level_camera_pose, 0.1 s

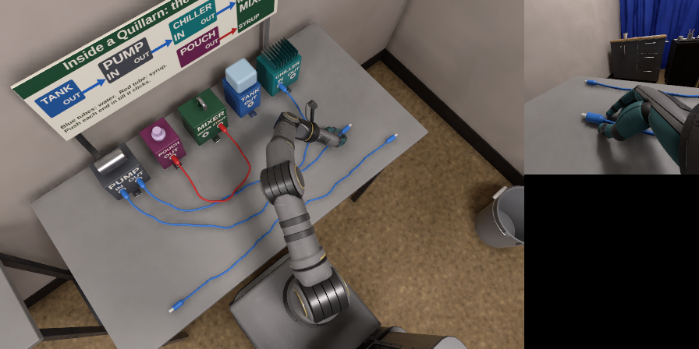R 277 1126 567, 57 63 53, 68 0 -73, 9, tips 13 24 104, 13 55 105, 5 37 63. Base. Camera 1139, 2 94 35, 100 -2 0
R569781392557563553568500427009t500500500i500500500m500500500 B500500500

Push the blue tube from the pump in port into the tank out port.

R569782392557563553569500427009
